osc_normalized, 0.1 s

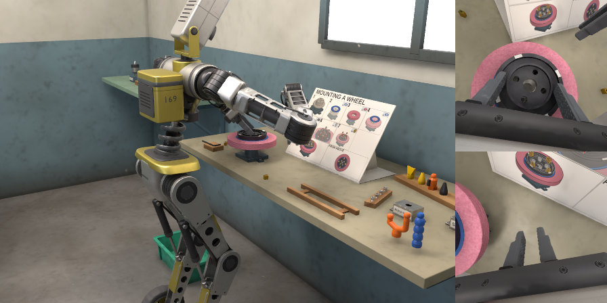R 387 -195 102, 20 18 -96, 60 -80 -2, 21. L 310 -18 119, 56 -38 -73, -56 -83 1, 82. Base. Camera -749 -1562 619, 50 81 -30, 85 -52 0

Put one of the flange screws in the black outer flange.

[0.002, -0.022, 0.000, 0.000, 0.000, 0.000, 0.61, -0.004, 0.002, 0.006, 0.000, 0.000, 0.000, -0.68, 0.000, 0.000, 0.000]
